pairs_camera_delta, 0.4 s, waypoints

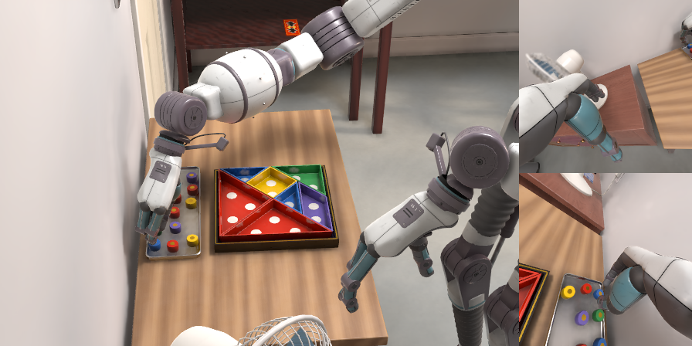R -215 120 1628, -18 77 61, -31 54 -78, 12, tips 22 35 153, 23 80 154, 8 55 92. L 202 170 1231, 2 79 61, 91 -26 31, 119, tips 21 13 152, 30 -130 154, 6 -130 154. Base. Camera 1132, -1 -79 -61

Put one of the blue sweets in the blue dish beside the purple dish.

R: position x=+0 y=+0 z=+0 rotation rx=+0.5 ry=-0.2 rz=-0.3 grip=+3 thumb thumb_x=+0 thumb_y=-2 thumb_z=+1 index index_x=+0 index_y=+3 index_z=+1 middle middle_x=+0 middle_y=+0 middle_z=+1 | L: position x=+0 y=-1 z=+0 thumb thumb_x=+0 thumb_y=+0 thumb_z=+0 | base forward=+0 left=+0 turn_left=+0.0
